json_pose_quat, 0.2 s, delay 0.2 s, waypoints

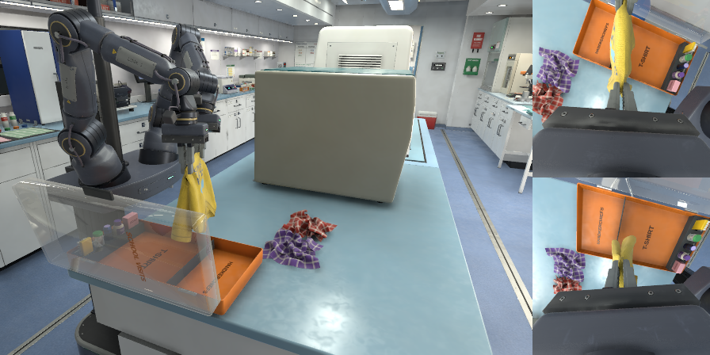R 480 -244 292, 3 -8 -100, -95 -30 -1, 7. L 432 -109 293, 13 -41 -91, -95 -30 0, 5. Base. Camera 989 -946 579, -35 87 -34, 93 38 2
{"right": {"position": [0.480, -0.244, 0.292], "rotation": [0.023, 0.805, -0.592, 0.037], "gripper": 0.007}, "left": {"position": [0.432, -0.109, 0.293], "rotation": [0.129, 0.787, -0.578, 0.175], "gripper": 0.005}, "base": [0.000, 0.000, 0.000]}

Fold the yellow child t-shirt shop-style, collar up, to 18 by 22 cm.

{"right": {"position": [0.462, -0.305, 0.292], "rotation": [0.027, 0.746, -0.664, 0.037], "gripper": 0.006}, "left": {"position": [0.446, -0.169, 0.293], "rotation": [0.146, 0.730, -0.647, 0.164], "gripper": 0.000}, "base": [0.001, 0.000, 0.000]}
